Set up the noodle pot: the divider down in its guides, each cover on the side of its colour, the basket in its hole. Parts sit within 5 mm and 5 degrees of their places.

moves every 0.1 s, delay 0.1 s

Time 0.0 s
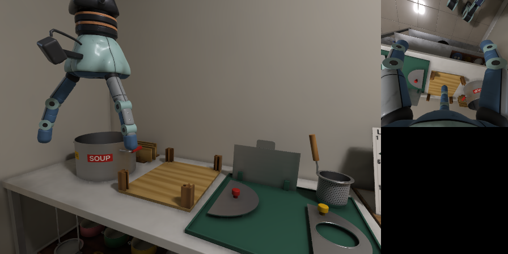C510 R461521337500600500424500565142t500418647i571541647m429541647e391460284

hold
R500498500
R500493500e500494500
R500487500e500486499
R500481500e500480499
R500477500e500479499
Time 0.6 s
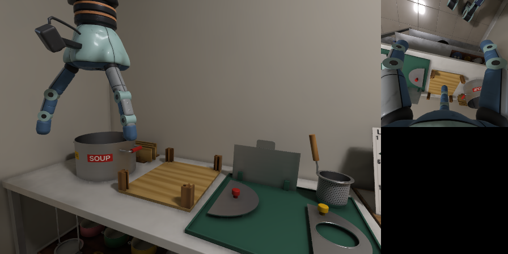C510 R461516337500600500424500565142t500418647i571541647m429541647e391457284

R500472500e500479500
R500475500e501480500
R500479500e500481500
R501480501e500481500
R501481501e500480500
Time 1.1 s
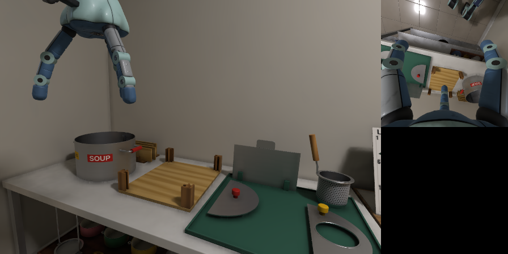C510 R461503337500600500424500565142t500418647i571541647m429541647e391446284

R500479500e500479500
R500478500e499479499
R500479500e500479499
R500481500e500478499
R501480501e500477499
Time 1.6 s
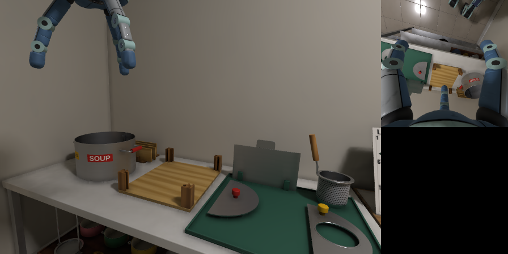C510 R461491337501600500424500565142t500418647i571541647m429541647e391435284

R501480501e500477499
R500480500e499476499
R500484500e499476499
R500490500e499480499
R500497500e500490499
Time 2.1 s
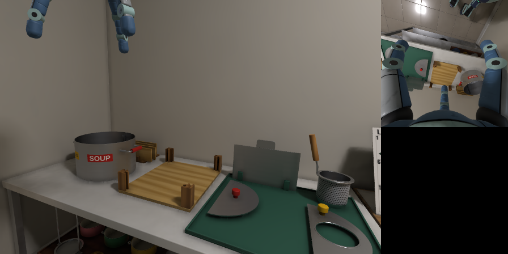C510 R461481337501600500424500565142t500418647i571541647m429541647e392422284

hold
R498500498
hold
hold
hold
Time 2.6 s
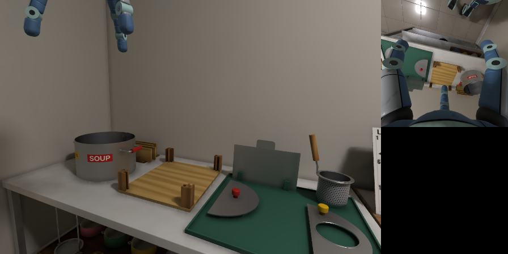C510 R461481337500600500424500565142t500418647i571541647m429541647e392420284

B506497504
B515492512
B527485521
B538479529
B547475536
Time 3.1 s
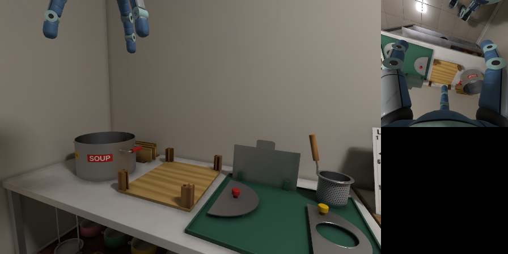C510 R466481343501600500421501561142t500418647i571541647m429541647e398420286

B552473540
B555471542
B555471542
B553473541
B548475537
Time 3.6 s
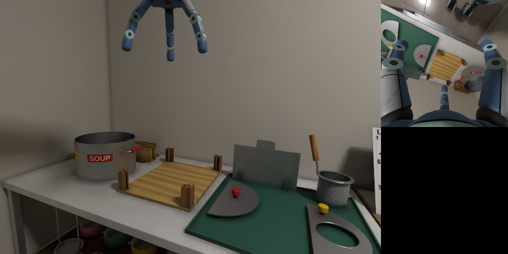C510 R487481367500600500413500548142t500418647i571541647m429541647e426420299

B540479531
B531484524
B519490515
hold
hold
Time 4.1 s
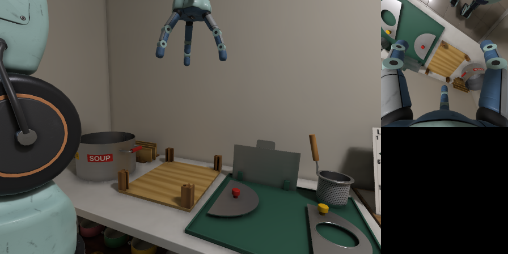C510 R498482384500600500408500540142t500418647i571541647m429541647e445420312

hold
hold
hold
hold
hold
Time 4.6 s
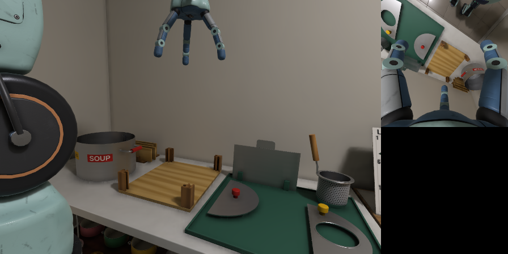C510 R497481383500600500409500540142t500418647i571541647m429541647e445420312

hold
R509504507500501499500t500512500i490494500m510494500
R519510515500502498500
R530516524500504497500t500511500i490495500m509495500
R537519530501506496500t500507499i491495499m509495499
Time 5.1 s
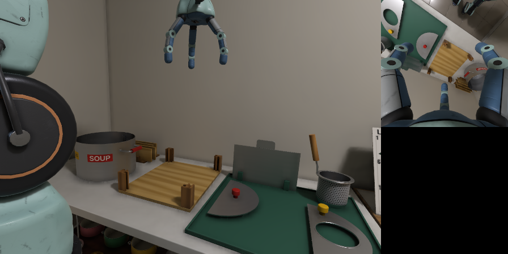C510 R502484387502600500409502542126t500429647i562535647m438535647e447420315

R541522533501507495500t500506500i491495500m509495500
R542524534501508494500t500505500i491494500m509495500
R543525535501508493500t500506500i490494500m510494500
R544526536502509493500t500507500i490494500m510494500
R544526536503509492500t500508500i490495500m510494500
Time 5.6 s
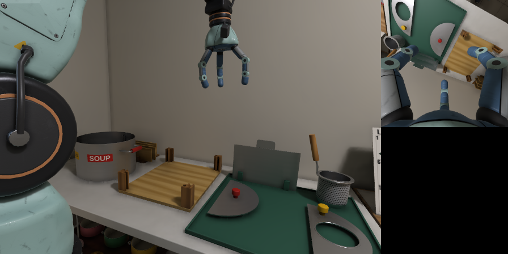C510 R524497406512599500417510555101t500438647i549528647m451528647e462425335

R544527535503509492500t500508500i490494500m510494500
R543528535503509492500t500508500i490494500m510494500
R543528535503509492500t500508500i490494500m510494500
R542528535503509492500t500508500i489494500m511494500
R542530535503509492500t500511500i489494500m511494500
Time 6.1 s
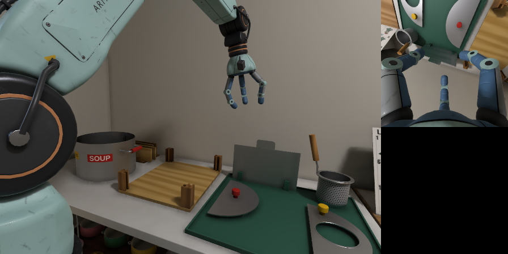C510 R549514428526597502430517570068t500451647i533519647m467519647e480442358

R541532534503508493500t500512500i489494500m511494500
R541534533504508493500t500512500i495497500m506496500
R539536531504507493500t500512500i495497500m505497500
R535537528503506494500t500513500i496498500m504498500
R525534521503505495500t500504499i494497498m506497498
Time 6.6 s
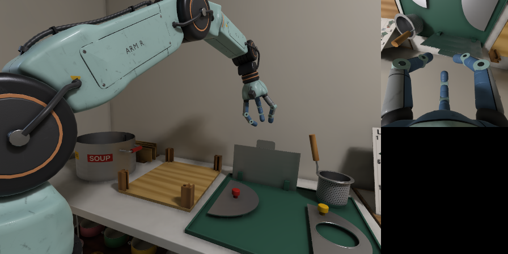C510 R568530444535594502442520579042t500467647i524514647m477513647e492463372

R515529513502503496500t500513495i480489491m520489491
R507521506t500504499i495497498m505497498
R502513502501500499500t500514495i486492493m514492493
R501506501t500498502i510505504m490506504
Rt500497502
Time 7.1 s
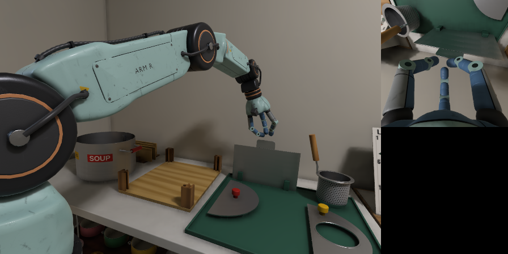C510 R574542449539592503446520582011t500481643i510506642m490506642e496478378

hold
hold
Rm498501501
hold
hold
R500506499
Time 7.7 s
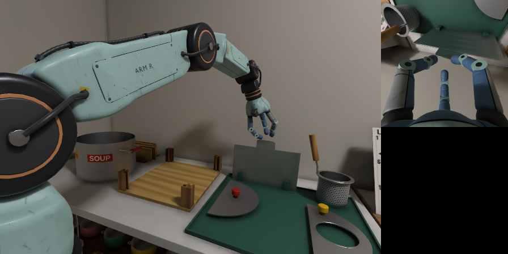C510 R574543449539592503446520582031t500476646i520512646m479512647e497478378

R501512498
R501517498
R500519499t500504500i497498500m504497500
R500517500
R500514501t500504500i496498500m504497500
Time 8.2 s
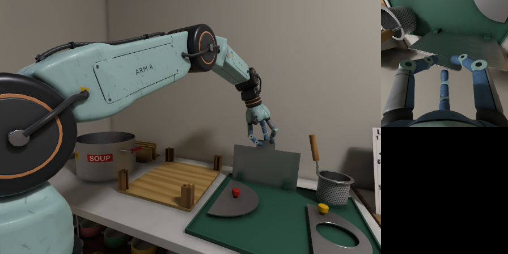C510 R574550448539592503446520582029t500478646i519511646m481511647e497479378

R501508501t500504500i496498500m505498500
R501502502t500504500m505498500
Rt500504500i496498500m505498500
R500500501t500504500i496498500m505497500
Rt500504500m505497500
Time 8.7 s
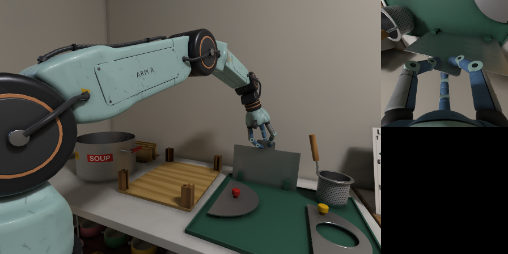C510 R574553449539592504446520582016t500484646i514508646m487508647e497481379

Rt500504500i496498500m505497500
Rt500504500i496498500m505497499
Rt500504500i496498500m503498499
Rt500505500i496498500m501499499
Rt500505500i495497500
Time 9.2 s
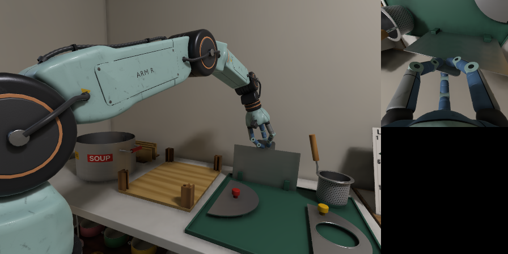C510 R574553449539592504446520582006t500489647i510506647m491506647e497481379

Rt500506500i495497500
Rt500505500i495497500
Rt500512493i485492489m517490489
Rt500523483i471484474m531482474
R500500500t500531473i463479458m540477459
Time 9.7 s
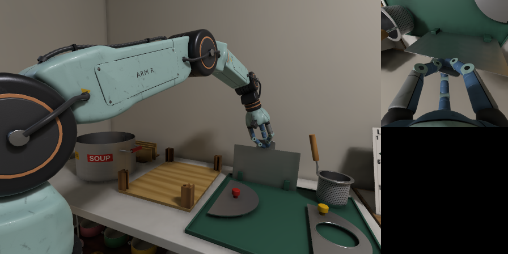C510 R574553449539592503446520582001t500494647i506503647m490506647e497481379

R500498500t500530475i464480461m539477460
R500495500
R500490501t500529477
R499485501
R495481501
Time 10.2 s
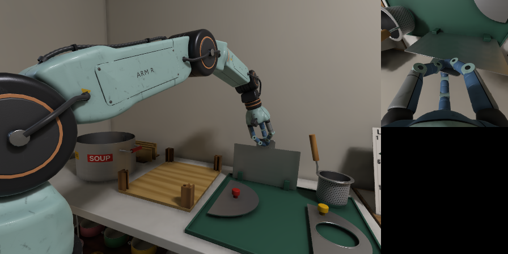C510 R574551449539592503446520582000t500496645i506503646m491506647e497481379

R490475502501499500500
R484472504500497500500
R477470506500496500500
R469471507500493500500
R461471508499490500500m538477461
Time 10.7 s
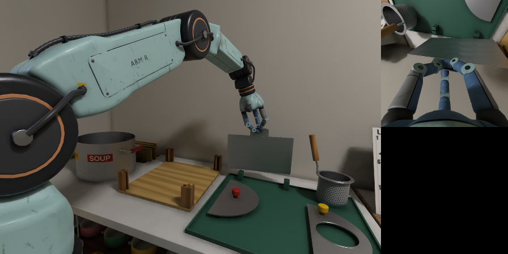C510 R566537451539592505442520579000t500496645i506503646m492506646e493472377

R453473510498488500500
R449475511498486501500
R446478512498485501500
R444481512498485501500
R443483512498485501500
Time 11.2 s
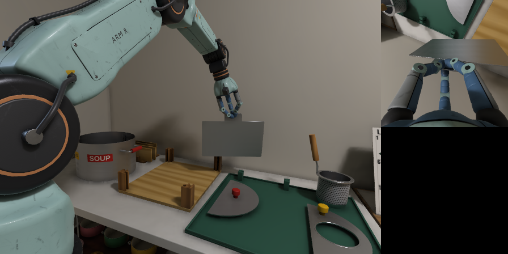C510 R539524456537592511424522561000t500496645i506503646m492506646e478454372

R442483513498484500500
R442483513498483500500
R442484513498483500500
R442485513498483500500
R443487513498483500500
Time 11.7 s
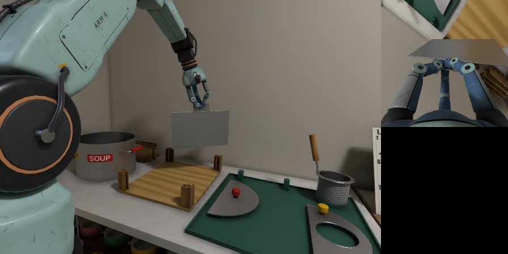C510 R507516462533593518410525535000t500496645i506503646m492506646e464444368

R443487514498482500500
R443488513498482500500
R441488513498482500500
R442489513498483499500
R442489514498483499500
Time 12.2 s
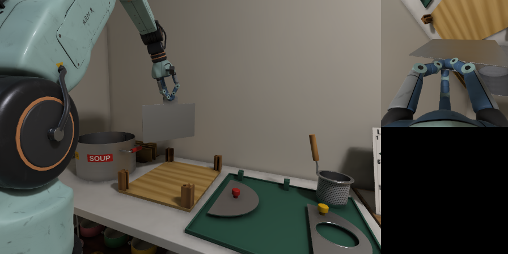C510 R475509468527593525404527502000t500496645i506503646m492506646e453440366

R443491513499484499500
R442492513499484499500
R442492513499484499500
R441493514499484499500
R442495514499484499500
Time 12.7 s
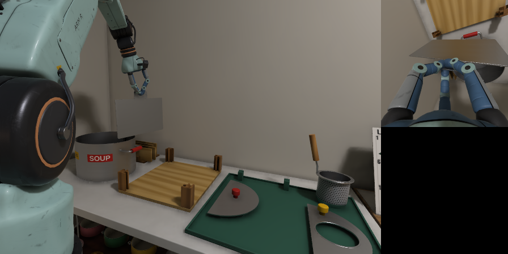C510 R442505475521593530409530472000t500496645i506503646m492506646e441442369

R444498513499485499500
R446502512499486499500
R453505511500489499500
R459507510500491500500
R468508508500494500500
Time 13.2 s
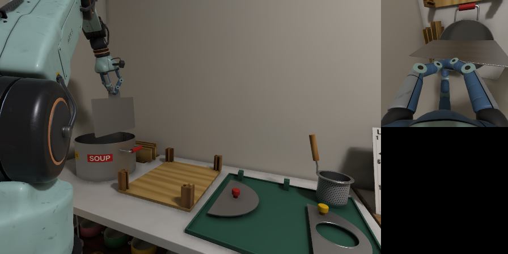C510 R413506480516593533419531450000t500496645i506503646m492506646e429450376

R476508506500496500500
R484507504
R490506501
R496504500
hold
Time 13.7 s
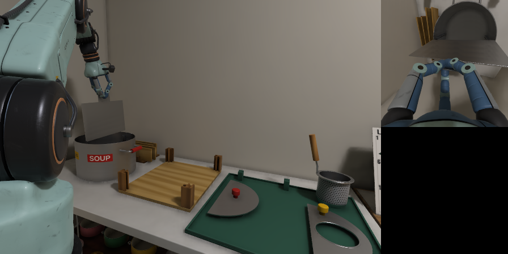C510 R403510482514593533422531446000t500496645i506503646m492506646e423456379

R501500500
hold
hold
hold
hold
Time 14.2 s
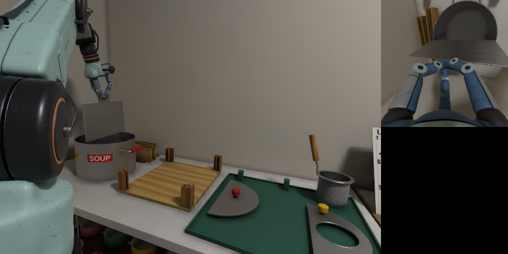C510 R403511482514593533422531446000t500496645i506503646m492506646e423456379

hold
R500499500500501500500
R500498499500502501500
R500498499500503502500
R501498499500503502500
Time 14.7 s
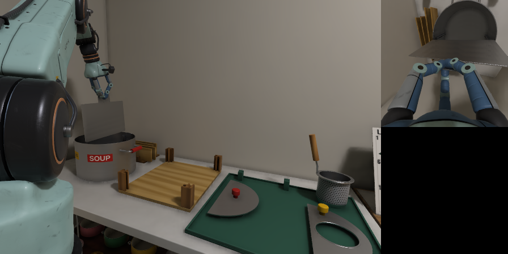C510 R403511482514593533420530448000t500496645i506503646m492506646e423456380

R501499500500504502500
R500498500500503502500
R500498499500502502500
hold
R501499499500501501500
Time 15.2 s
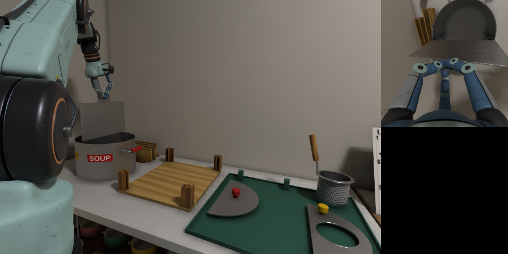C510 R403510482512594532417527452000t500496645i506503646m492506646e424456380

hold
R500499500
hold
hold
hold
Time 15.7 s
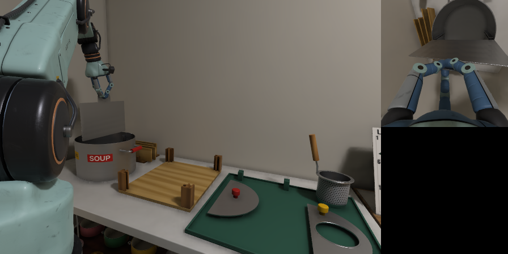C510 R403510482512594532416527452000t500496645i506503646m492506646e424456380

R500504500
R501508500501500501500
R501510500
R500509499
R500509499
